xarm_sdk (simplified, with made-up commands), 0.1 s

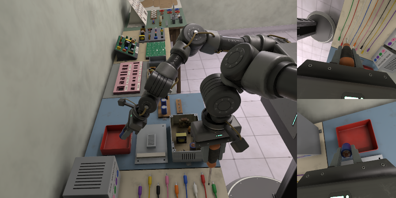R 723 -39 97, 59 0 -81, 1 -100 0, 29. L 420 224 272, 0 0 -100, 98 18 0, 29. Camera 528 615 782, 9 -79 -61, -99 -4 -10
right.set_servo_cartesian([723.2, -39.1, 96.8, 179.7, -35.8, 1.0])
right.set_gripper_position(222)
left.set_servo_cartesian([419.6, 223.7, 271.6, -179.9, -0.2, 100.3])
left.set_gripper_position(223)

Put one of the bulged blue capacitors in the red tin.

right.set_servo_cartesian([727.9, -39.1, 94.6, 179.7, -35.8, 1.0])
right.set_gripper_position(0)
left.set_servo_cartesian([419.5, 223.6, 271.9, -179.9, -0.2, 100.3])
left.set_gripper_position(2)
